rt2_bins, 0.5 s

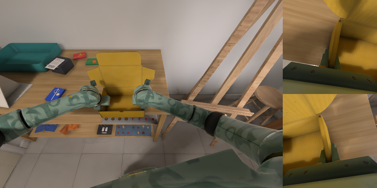R 483 -113 29, 43 -11 -90, -22 -97 1, 10. L 531 113 22, 41 -9 -91, -22 -98 0, 10. Base. Head -13 53. Camera 130 -18 587, 59 -14 -80, -23 -97 0

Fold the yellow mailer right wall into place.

0 128 128 118 128 128 129 232 128 128 128 128 128 128 234 128 128 128 128 128
